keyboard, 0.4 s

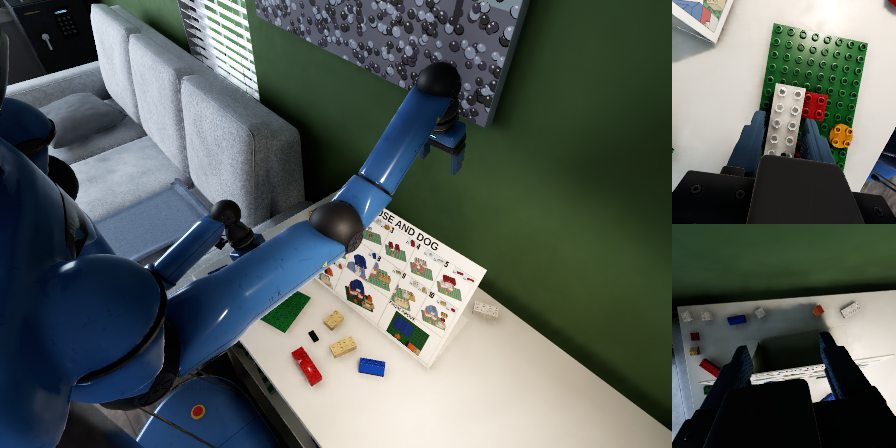R 235 554 739, 23 94 25, 73 0 -68, 73. L -203 923 686, 37 91 -21, -51 0 -86, 40. Base. Camera 978, 0 72 70, 100 0 0

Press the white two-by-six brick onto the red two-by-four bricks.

L> d6 r16 s4
